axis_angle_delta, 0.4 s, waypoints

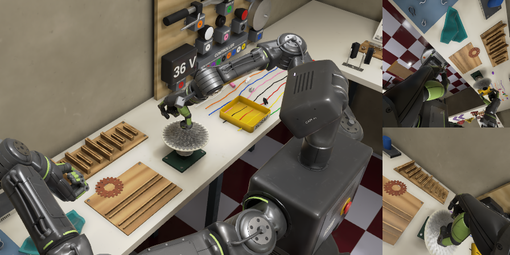R 493 -80 182, 0 0 -100, 100 0 0, 29, tips 16 16 107, 16 77 107, 6 44 74, -10 41 66, -22 39 60. L 420 316 321, -3 -98 -20, 11 -20 97, 0, tips 32 -78 94, 29 -110 121, 5 -40 64, -10 -37 59, -22 -38 55. Base. Camera -211 768 1067, 47 -62 -63, -77 -64 5

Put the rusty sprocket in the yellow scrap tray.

right position: 0.0 0.1 0.0; rotation: 0.21 -0.31 0.93 0.6; gripper: 2.8; thumb: -0.1 0.1 0.0; index: 0.0 0.0 0.0; middle: 0.0 0.0 -0.1; ring: 0.0 0.0 -0.1; little: 0.0 0.0 0.0
left position: -0.2 0.7 0.3; rotation: 0.66 0.06 0.75 0.2; thumb: 0.0 0.0 0.0; index: 0.0 0.0 0.0; middle: 0.0 0.0 0.1; ring: 0.0 0.0 0.0; little: 0.0 0.1 0.0
base: 0.0 0.0 0.0
